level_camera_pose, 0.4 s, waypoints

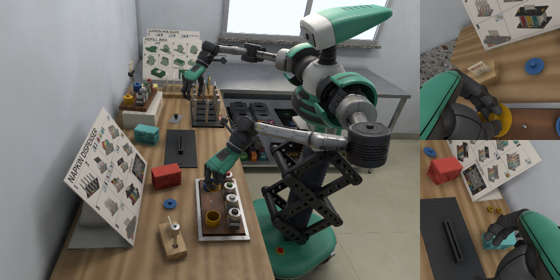R -39 519 1200, 0 100 0, -71 -1 -71, 51, tips 15 13 124, 24 80 125, 6 80 125, -10 40 66, -22 39 59. L 56 623 729, 0 100 1, 82 0 58, 4, tips 15 -36 124, 24 -54 125, 6 -56 125, -10 -43 56, -22 -41 51. Base. Camera 751, 4 53 85, 100 -7 0
R490630550500600500429499429051t500500500i500500500m500500500r500500500l500500500 L514656432500600501582500558004t500500500i500500500m500500500r500500500l500500500 B500500500

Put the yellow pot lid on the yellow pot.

R490630550500600500429500429051r500500499 L515662414500600500572501570000t501487495i498507497m500507497
